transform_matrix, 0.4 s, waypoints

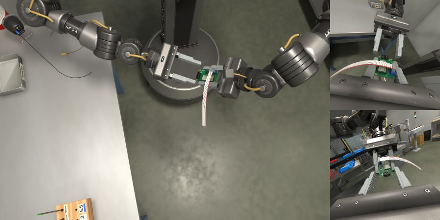R 461 -129 196, 48 87 -12, 86 -50 -12, 52. L 479 -97 188, -48 -62 -63, -85 51 14, 39. Camera 780 -297 961, -27 6 -96, 22 98 0
right matrix: 0.168 0.859 0.484 0.461 0.046 -0.497 0.867 -0.129 0.985 -0.123 -0.123 0.196; gripper: 0.052
left matrix: -0.229 -0.849 -0.476 0.479 -0.601 0.508 -0.617 -0.097 0.766 0.145 -0.627 0.188; gripper: 0.039

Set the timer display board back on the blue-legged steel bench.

right matrix: 0.176 0.851 0.495 0.461 0.027 -0.507 0.862 -0.127 0.984 -0.139 -0.112 0.190
left matrix: -0.229 -0.849 -0.477 0.480 -0.600 0.509 -0.618 -0.097 0.767 0.145 -0.625 0.188; gripper: 0.030
